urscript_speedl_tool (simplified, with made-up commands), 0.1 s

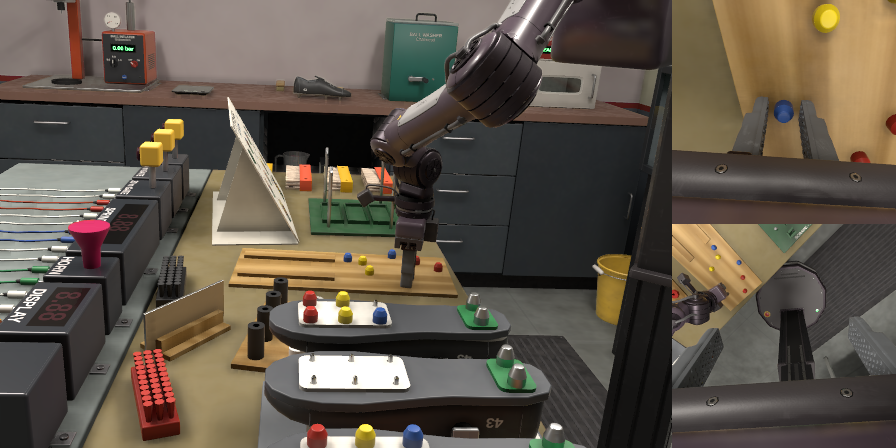R 226 -103 1371, 0 100 0, 58 0 81, 110. L 154 467 1110, 0 100 0, 21 0 98, 26. Base. Camera 487, 2 32 95, 100 -5 0

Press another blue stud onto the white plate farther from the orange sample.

right: speedl(in_tool([0.000, 0.000, 0.000, 0.00, 0.00, 0.00]), a=5)
right: rq_move(0)
left: speedl(in_tool([0.005, 0.001, -0.001, 0.04, 0.05, 0.00]), a=5)
left: rq_move(254)
set_base([0.000, 0.000, 0.00])
